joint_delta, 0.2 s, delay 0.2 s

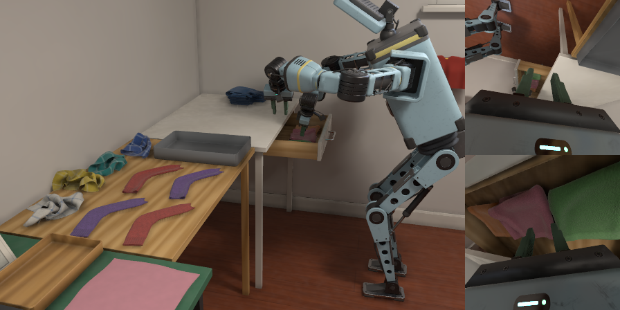R joints 105 20 -107 96 61 -91 85, 489 -140 741, 17 -37 -91, 6 93 -37, 34. L joints 123 66 -89 92 115 -84 -63, 516 346 980, 0 -43 -91, 100 1 -1, 36. Torso joints 394. Base. Camera 166 2142 1489, 28 -89 -36, -96 -29 -2

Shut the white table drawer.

R533537516572515502516500 L502500501500500499501500 T499
